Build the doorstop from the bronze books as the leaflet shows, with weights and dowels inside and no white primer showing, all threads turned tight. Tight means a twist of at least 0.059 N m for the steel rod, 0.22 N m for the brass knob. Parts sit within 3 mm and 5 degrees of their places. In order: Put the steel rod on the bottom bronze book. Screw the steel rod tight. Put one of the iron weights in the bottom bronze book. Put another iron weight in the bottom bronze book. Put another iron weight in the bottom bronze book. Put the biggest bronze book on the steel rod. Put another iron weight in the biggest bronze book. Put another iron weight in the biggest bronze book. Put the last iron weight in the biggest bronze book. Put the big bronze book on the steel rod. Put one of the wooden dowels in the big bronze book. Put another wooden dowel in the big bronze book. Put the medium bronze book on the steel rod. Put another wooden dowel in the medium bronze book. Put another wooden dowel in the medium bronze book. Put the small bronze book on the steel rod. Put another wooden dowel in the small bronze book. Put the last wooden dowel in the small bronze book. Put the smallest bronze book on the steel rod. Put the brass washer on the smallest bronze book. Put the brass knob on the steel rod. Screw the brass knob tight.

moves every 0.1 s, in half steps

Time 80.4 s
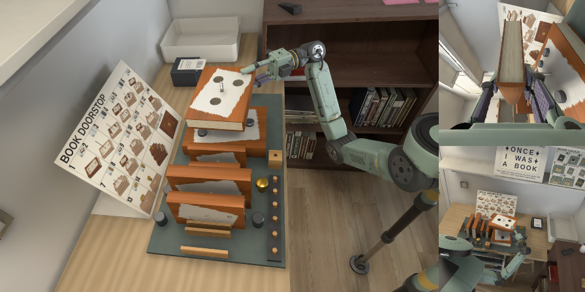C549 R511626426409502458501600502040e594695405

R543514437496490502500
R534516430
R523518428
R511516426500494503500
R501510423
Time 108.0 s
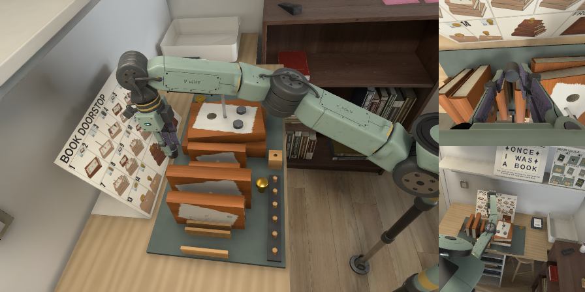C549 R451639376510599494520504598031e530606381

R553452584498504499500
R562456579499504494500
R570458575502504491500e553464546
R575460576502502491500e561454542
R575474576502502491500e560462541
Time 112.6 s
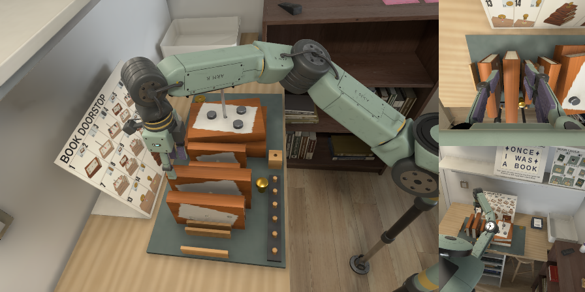C549 R459628347500600500514500599050e539590383

hold
hold
hold
R500518500
R500538500
R499550502
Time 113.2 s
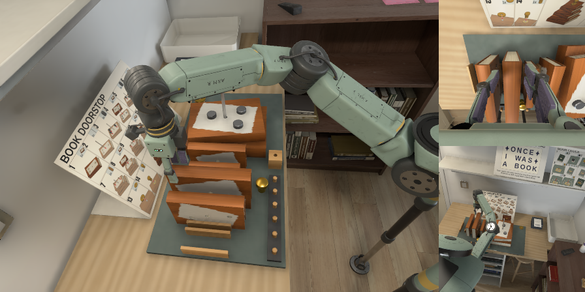C549 R459633347500600500514500599050e539591384

R497548500
R500540500
R500532500
R500516500
hold
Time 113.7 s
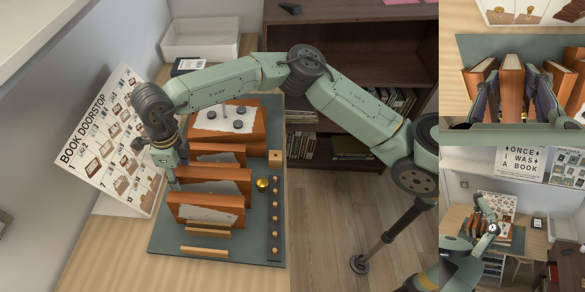C549 R459641347500600500514500599050e539595387

R500500500
R500500500500500500460
R500500500500500500460
R500500500500500500460
R500500500500498500460
R500500500500498500463
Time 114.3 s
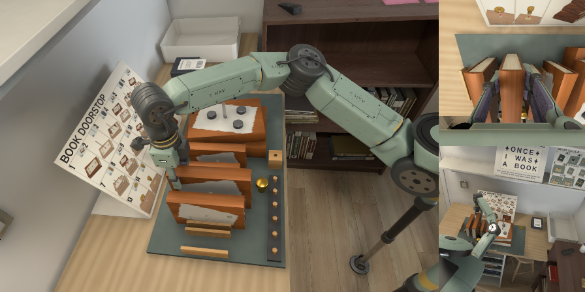C549 R459641347500600500514500599036e539595387

R500500500500500500500
hold
hold
hold
hold
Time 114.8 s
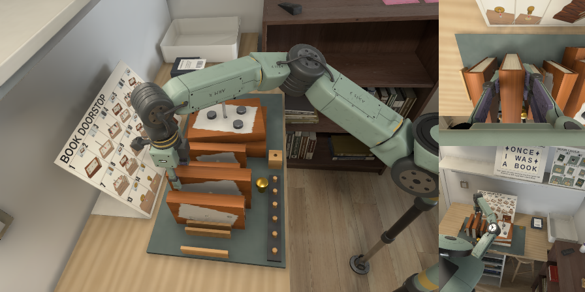C549 R459641347500600500514500599036e539595387

R515480497501500514500e523496529
R532460495504500527500e544498554
R546446494505500535500e555504565
R552446493504500537500e553514564
R558448493504500537500e554510557
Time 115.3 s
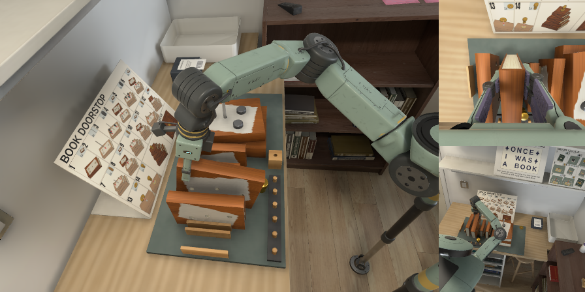C549 R469630346472596504514500599036e550596400

R560454492503500534500e548516549
R563458492503500534500e550510543
R563462492505500532500e555498537
R567468490505500532500e559492532
R570472490505500532500e558494530
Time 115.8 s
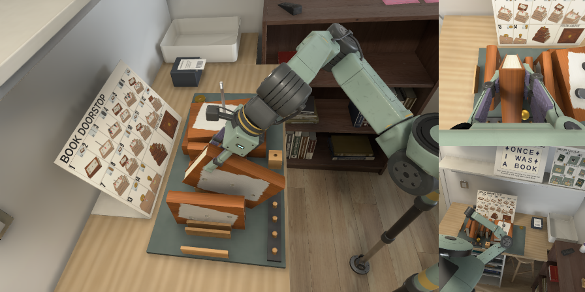C549 R486619343439579508514500599036e566597412

R569478492504500529500
R567478490504500529500
R559464491504500524500
R542446496502500517500
R515434513496500512500
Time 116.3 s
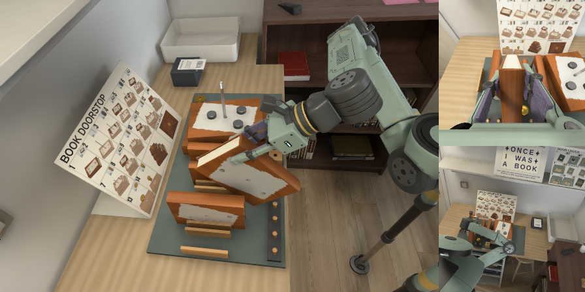C549 R501610342422562510514501599036e579595417

R493432531488502508500
R481450546478504511500
R477474551470504514500
R474490561466504516500e539580537
R472492570466504513500e542584534
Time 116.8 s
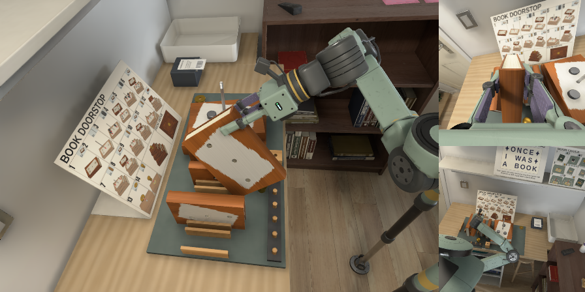C549 R495602355415553499515526595036e587609424

R471492577464504512500
R468494580463504511500
R472496578466502511500
R477494582463500511500
R481494583463500511500
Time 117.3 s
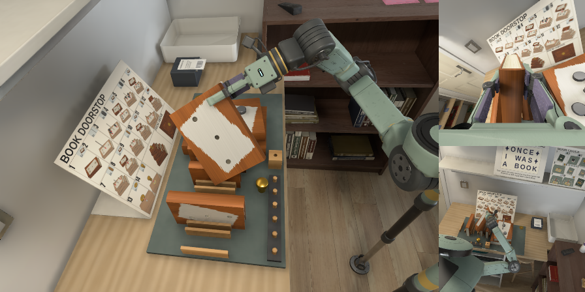C549 R488601377410541484512557581036e594634429

R484494583461500510500
R489494584461500510500
R494494583461500507500
R498494581461500507500
R504494581461498507500
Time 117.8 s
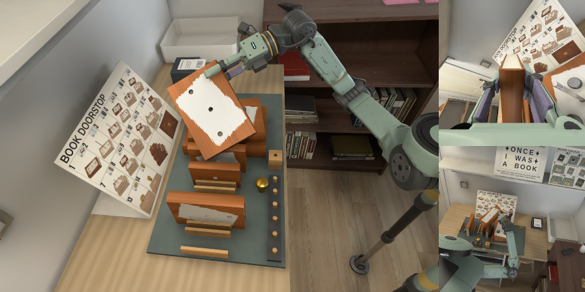C549 R486600399408527471506582557036e598652427

R507494583461496507500
R510492586459496506500
R511494581461496504500
R511498576462494502500
R510502567460492501500
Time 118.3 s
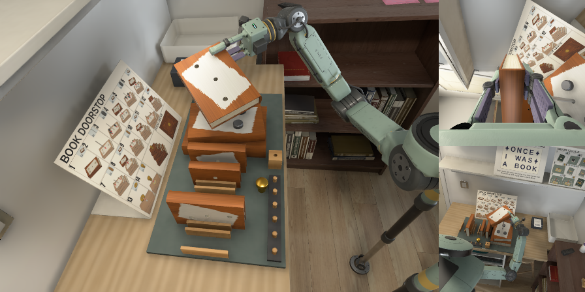C549 R489600421410512458501597526036e597661425

R509508559460492501500
R508518548466494501500
R507528539472496500500
R502524523479496501500
R501516508486498501500
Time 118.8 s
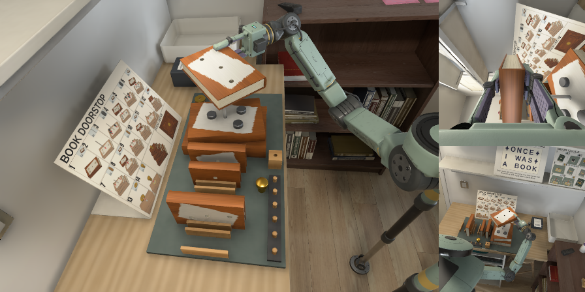C549 R490606432413501451499600503036e596667422

R500506500490500500500
R501502498493500499500
hold
hold
R500496500494500501500
hold
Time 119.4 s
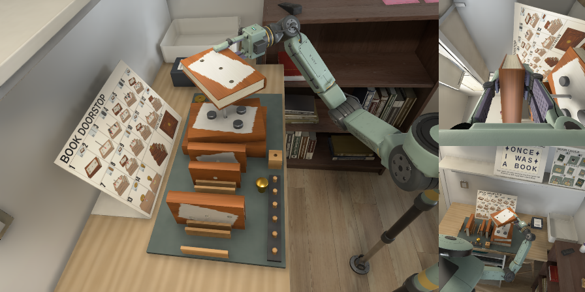C549 R490607432413500451500600501036e596668422

hold
R500498500494500501500
R498504499493500499500
R496512499491500498500
R496518499
R498518499
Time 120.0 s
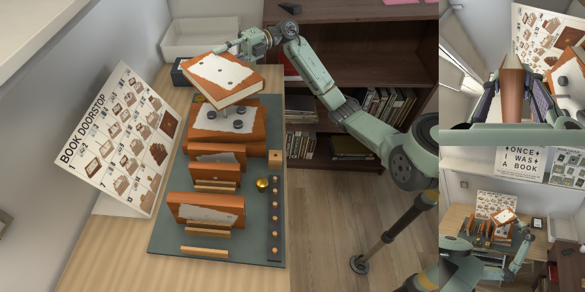C549 R489610431413500451501600499036e596670421

R500526500496498502507
R500538500
R508544499497502500500
R523538498497504500500
R541528494497506500500
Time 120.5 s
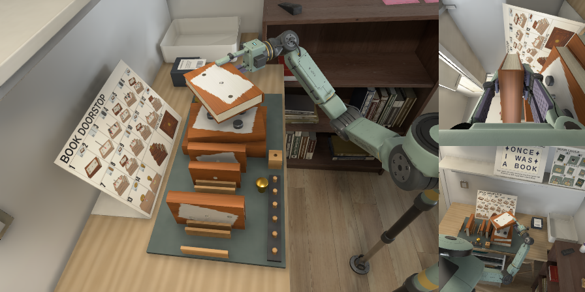C549 R491619431412499452500600499036e599678417

R560522487497506500500e539544475
R570518474497504500500e541548469
R570516462497506500500e543552463
R558516451497506500500e536550459
R550516442496504502500
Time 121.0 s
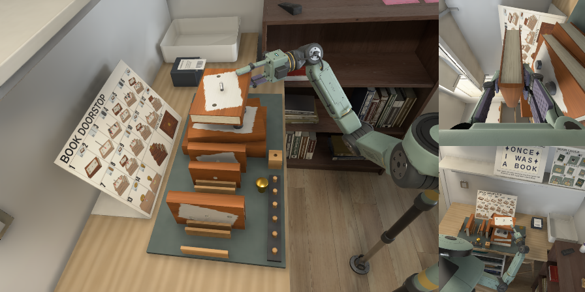C549 R507625424408500462501600499036e610691408

R542520433502504501500
R529518426504502501500
R515516425502504501500
R502516422499504504500
R486520422499506502500
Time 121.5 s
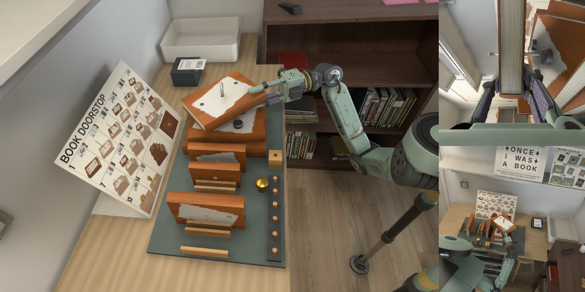C549 R514631406404501471501600500036e614704394

R474518424500504503500
R471520438500504503500
R474522456500500503500
R483520476502498504510
R493510489502498504507
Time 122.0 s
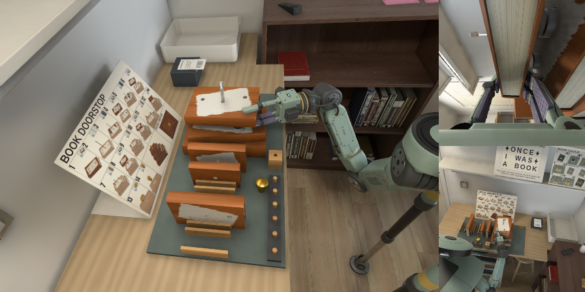C549 R508636393403500476501600499038e610712383

hold
hold
R504500498500494500500
R513500493500484500500
R523500488500474500500
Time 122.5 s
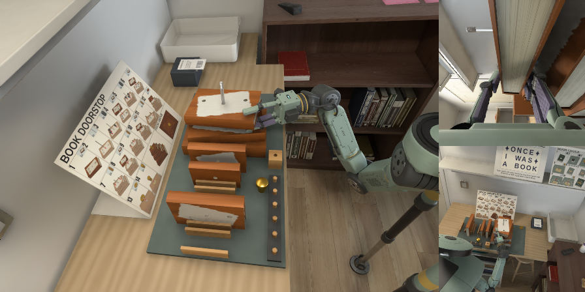C549 R509637392405500470500600500043e610712383

R528498484500470500500
R530498483501470498500
R524498486502476501500
R516498493502482501500
R507498495500490500500
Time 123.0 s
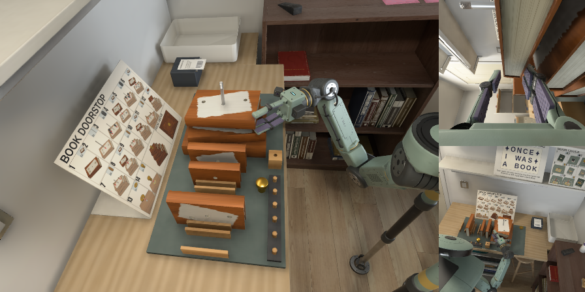C549 R515636389414500449500600500043e612709388

hold
hold
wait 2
R498500496
R499506494
R505512494
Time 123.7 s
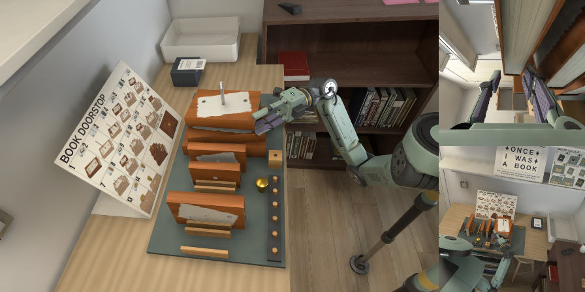C549 R515637388415500448500600500043e612709388

R512512492
R514506486
R514504486
R513502487
R510502490
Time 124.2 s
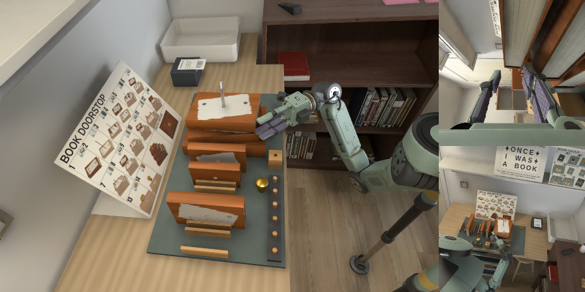C549 R519639385415500448500600500043e612712383

R510502490
R516504487
R518504484
R510504490
hold
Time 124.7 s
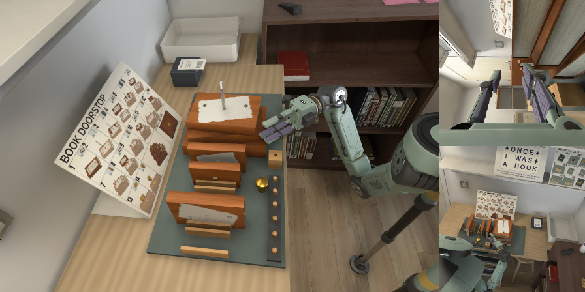C549 R522640382415500448500600500043e612714379

hold
hold
R500484500504500498500
R501474496511498493480
R501484483525496485500
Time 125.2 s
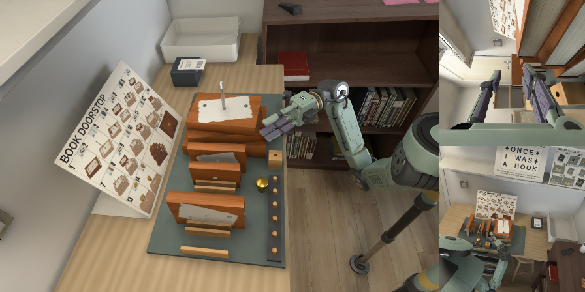C549 R522637381415506447504600506041e613711385

R502504473542496477500
R501514470550494474500
R502518473554492469500
R502520476552488468500
R504522473551484466500
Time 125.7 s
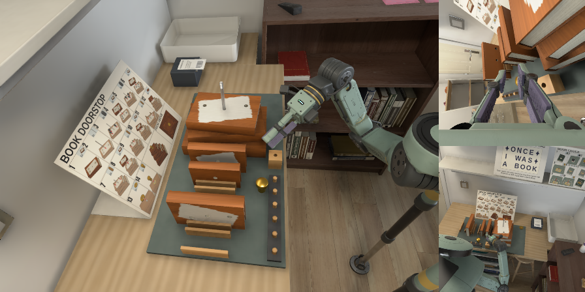C549 R522641374428553455527581552023e615688411

R504526470551482466500
R504526467549480465500
R504526467546478465500e447372552
R504526467546474463500e452350546
R504526470543472460500e453332532
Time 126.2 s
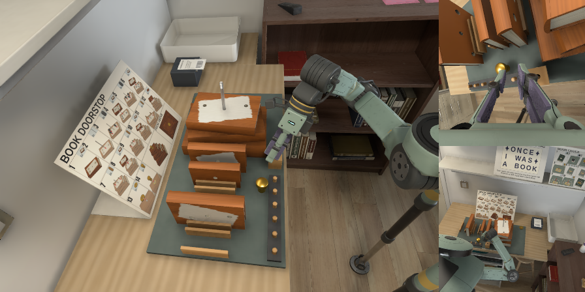C549 R523648365461588475532539586023e604652428

R506524474538472459500e443340513
R505520478534472461500e441350493
R505518481530474463500e448350478
R505520478524480471500e449390474
R503522477515486481500
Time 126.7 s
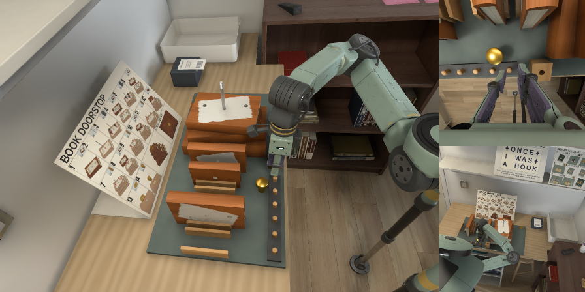C549 R525654359495600497518504598023e589613426

R501520483509492489500
R499510492505496494500
R500504497
hold
R500502500500500500500
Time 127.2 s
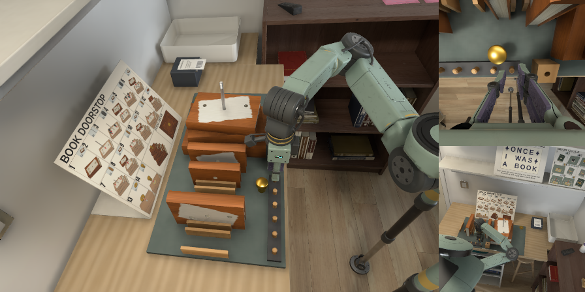C549 R525657357500600500516500599023e584611424

hold
hold
hold
R501514498
R501530498
R500534500
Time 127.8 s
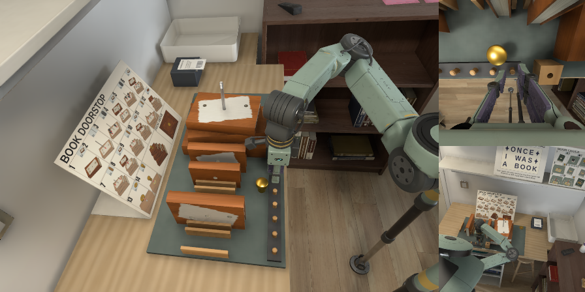C549 R525660357500600500516500599023e584612424

R500526500
R500516500
hold
hold
R500498500500500500477
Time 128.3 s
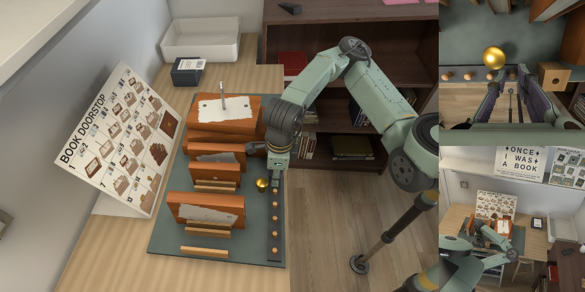C549 R525664357500600500516500599023e584614425

hold
hold
hold
hold
hold
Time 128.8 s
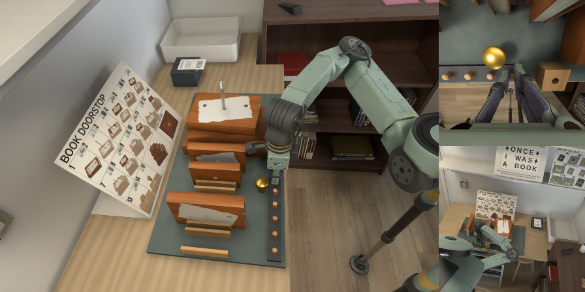C549 R525663357500600500516500599010e584614425

hold
hold
hold
hold
R500480500500502500500
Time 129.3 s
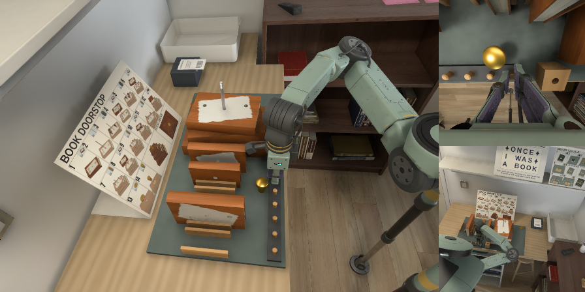C549 R525663357500600500516500599009e584614425

R500458503500504500500
R502438520500512500500
R506430543500520500500
R507432568498528499500e566460502
R507442580500530497500e574454498
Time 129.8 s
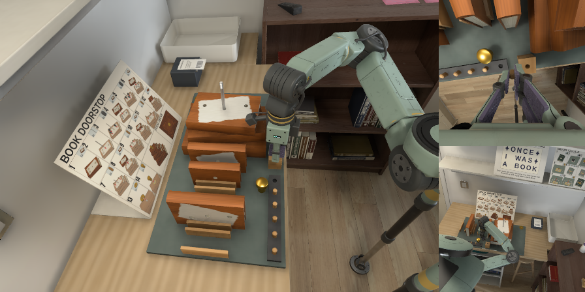C549 R526646368500600499532501595009e592606424

R504446591501530498500e568464496
R496452590502528501500
R485452591502528501500
R473452587501526498500
R460454581501526498500
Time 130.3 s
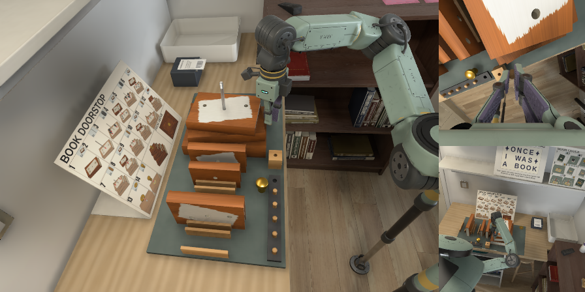C549 R522633392500600499556501583009e603600423

R448454576503528500500
R442462568502530501500
R440470564502532501500
R451490550502526501500
R468510533503518503500
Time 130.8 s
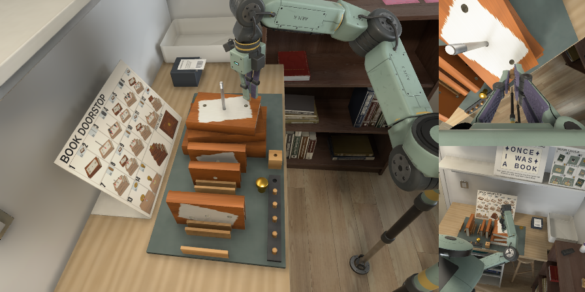C549 R509626408500600499575501566009e594594420

R482516516503510503500
R493514505502506501500
R498510499
R500506500
hold
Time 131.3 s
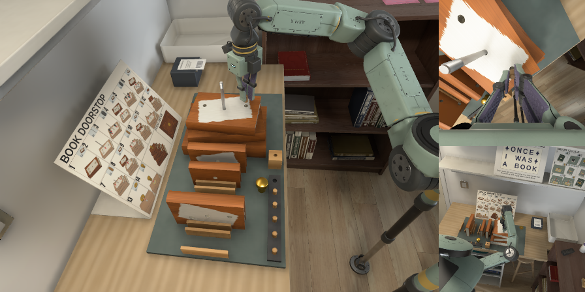C549 R507628410499600500578500563009e593595420

hold
hold
R500512500
R500524500
R500524500
R499516502
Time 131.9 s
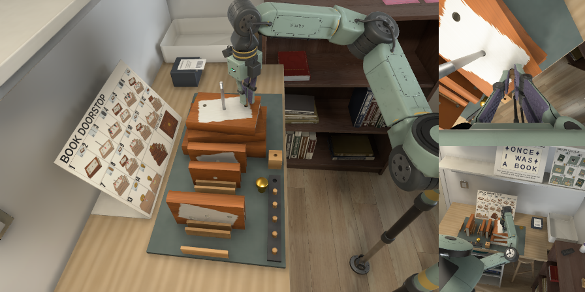C549 R507632410499600500578500563009e594596421

R500516500
R501518498500500500514
R501514498
hold
R500500500
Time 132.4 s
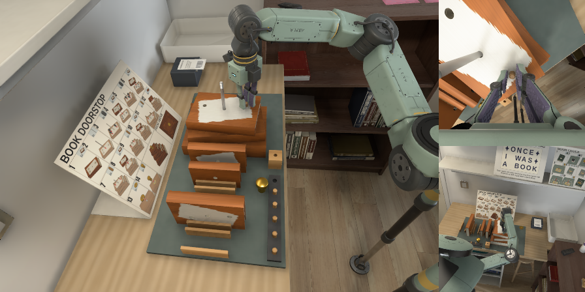C549 R507635410499600500578500563020e594598422

hold
hold
hold
hold
R500480500500498500500
R502460494500494500500
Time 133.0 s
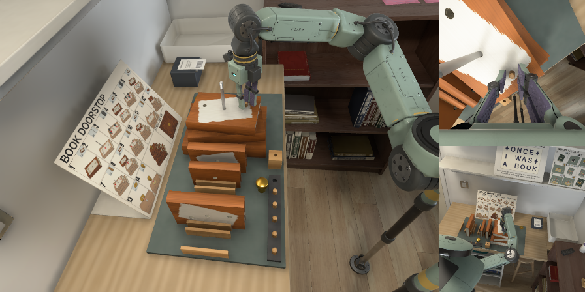C549 R507634410500600500577500563023e594597421

R518458468500484500500
R534474443501474498500
R544500425500472500500e521506506
R547524417500474500500
R547538414498476499500
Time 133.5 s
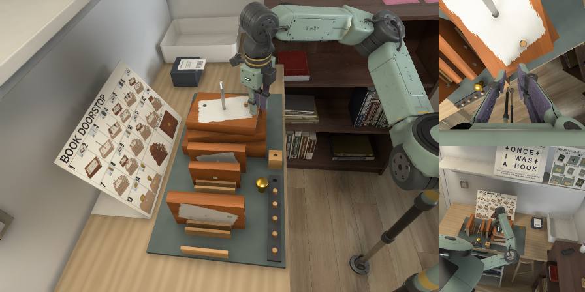C549 R516630394499600500563500578023e598596422

R542540410498476499500
R536542408498474499500
R527542406498474499500
R519542404498476499500
R508542401498476499500
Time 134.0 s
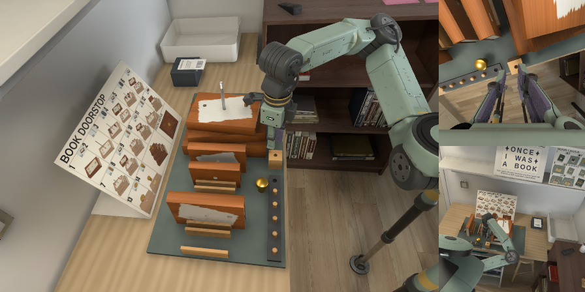C549 R524641370500600501544500590023e596598422

R501542400498476499500
R494540402498476499500
R490540404497474500500
R489538409499474502500e418506474
R491532428499480502500e431510477
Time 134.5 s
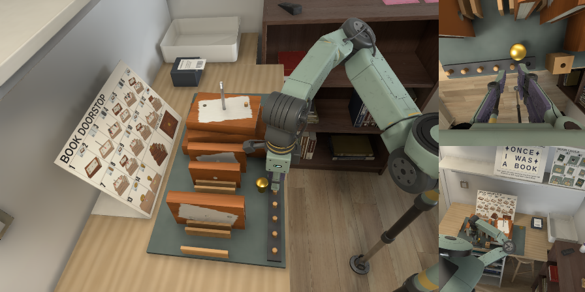C549 R523652344500600501521499598023e576597417

R494526451497488500500e447522485
R497516472e462530492
R499510486500498500500e476526498
R498506493e487514500
Re493508499
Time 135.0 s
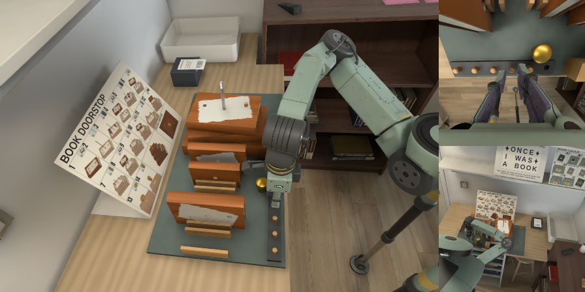C549 R522656336500600500516500599023e566603415

R500502500
hold
hold
hold
R500516500
